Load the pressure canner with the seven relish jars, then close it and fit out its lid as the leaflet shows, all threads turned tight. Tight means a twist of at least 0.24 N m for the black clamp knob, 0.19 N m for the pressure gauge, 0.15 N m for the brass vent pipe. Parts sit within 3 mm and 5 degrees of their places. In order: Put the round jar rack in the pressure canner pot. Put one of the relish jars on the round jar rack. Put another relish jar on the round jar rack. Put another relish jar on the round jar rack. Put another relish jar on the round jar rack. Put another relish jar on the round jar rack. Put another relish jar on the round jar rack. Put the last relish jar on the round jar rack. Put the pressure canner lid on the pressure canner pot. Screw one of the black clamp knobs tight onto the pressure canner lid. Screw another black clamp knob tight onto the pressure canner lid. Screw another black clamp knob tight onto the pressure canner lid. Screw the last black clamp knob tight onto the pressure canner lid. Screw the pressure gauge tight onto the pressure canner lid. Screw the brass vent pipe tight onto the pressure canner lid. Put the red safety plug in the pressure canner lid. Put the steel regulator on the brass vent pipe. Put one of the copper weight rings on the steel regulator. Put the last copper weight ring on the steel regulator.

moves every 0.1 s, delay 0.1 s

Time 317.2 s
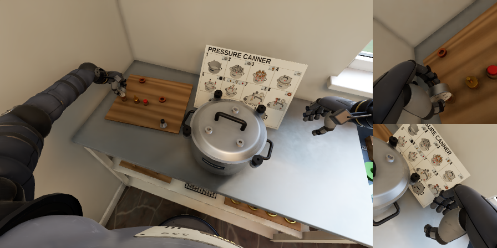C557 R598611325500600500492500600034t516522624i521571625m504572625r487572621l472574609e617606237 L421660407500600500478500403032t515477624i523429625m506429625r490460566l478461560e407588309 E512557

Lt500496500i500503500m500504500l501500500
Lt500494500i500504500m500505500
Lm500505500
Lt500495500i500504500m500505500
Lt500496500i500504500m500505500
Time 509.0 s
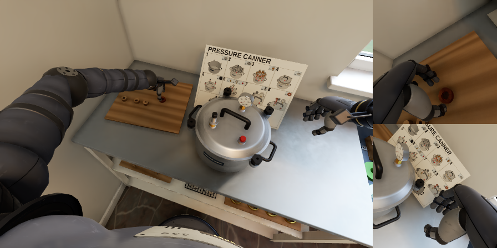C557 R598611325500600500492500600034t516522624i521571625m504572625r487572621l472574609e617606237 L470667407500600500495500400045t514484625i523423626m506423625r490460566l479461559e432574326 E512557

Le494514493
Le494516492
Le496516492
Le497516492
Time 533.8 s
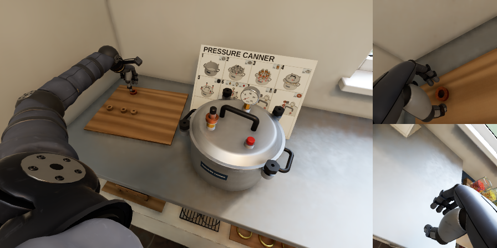C547 R628614274501600500535500594034t516522624i521571625m504572625r487572621l472574609e608610185 L435624435501600499494499400046t515484624i524423625m506423625r490460566l479461559e416573334 E537547

L497502503501499500500
hold
hold
L501507500
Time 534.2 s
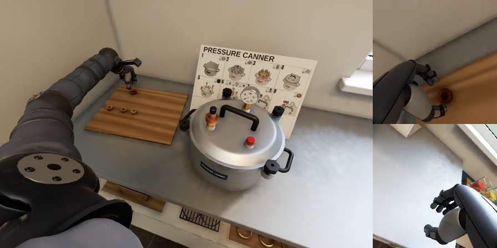C547 R628614274500600500535500594034t516522624i521571625m504572625r487572621l472574609e608610186 L434626437501600500496500400046t515484624i524423625m506423625r490460566l479461559e417574335 E537547

L501515500
L501519500
L500516500
L500509500
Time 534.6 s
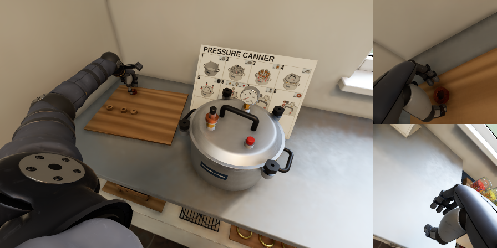C547 R628614274500600500535500594034t516522624i521571625m504572625r487572621l472574609e608610186 L434632437500600500496500400046t515484624i524423625m506423625r490460566l479461559e418576334 E537547

hold
hold
L500501500
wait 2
Lt500494500i500505500m500505500
hold
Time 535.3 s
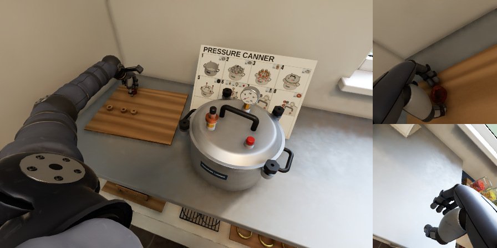C547 R628614274500600500535500594034t516522624i521571625m504572625r487572621l472574609e608610186 L434633437500600500496500400046t515484624i524423625m506423625r490460566l479461559e419577335 E537547

Li500505500m500505500
Lt500495500i500505500m500505500
Lt500495500i500505500m500505500
Lt500495500i500505500m500505500
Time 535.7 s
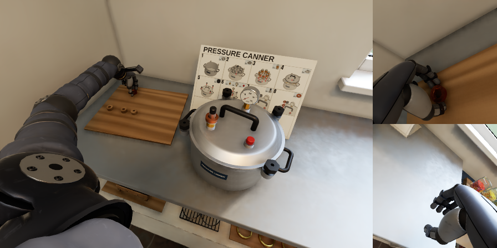C546 R628614274500600500535500594034t516522624i521571625m504572625r487572621l472574609e608610186 L434633437500600500496500400035t515480625i524430625m506430625r490460566l479461559e419577335 E537547

Lt500494500i500505500m500505500
Lt500498500i500506500m500502500
Lt500494499i499502499r500500499
Lt501487497i499504498m500504498r500500497l500499498
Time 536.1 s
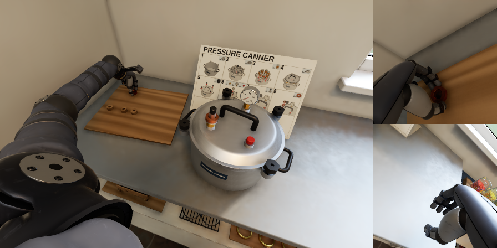C546 R628614274500600500535500594034t516522624i521571625m504572625r487572621l472574609e608610186 L434633437500600500496500400031t515479625i524434626m506433626r490460566l479461559e419577335 E537547

Lt501480495i499507498m499507497l501500497
Lt502480495i499508498r500500497l501499497
L501498499i499509498m500508497r500500497l501499497
L503492495500502500500m500509497r500500497
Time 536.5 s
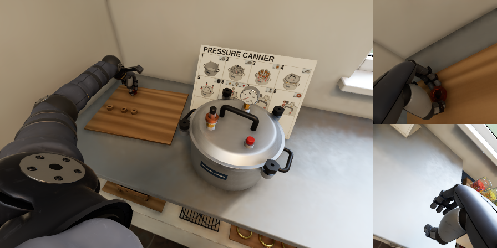C546 R628614274500600500535500594034t516522624i521571625m504572625r487572621l472574609e608610186 L434633437500600500496500400028t515477624i524434625m506433625r490460563l479460556e418577335 E537547

L508483488500505500500t501484497i499508498m500508498r500500497l500500498
L515477477500509500500t501487497i499506498m500506498r500500497l500500498
L522472467500514500500t501486497i499507498m500507497l500500498
L527468459500517500500t501484496m500508497r500499497l500499498
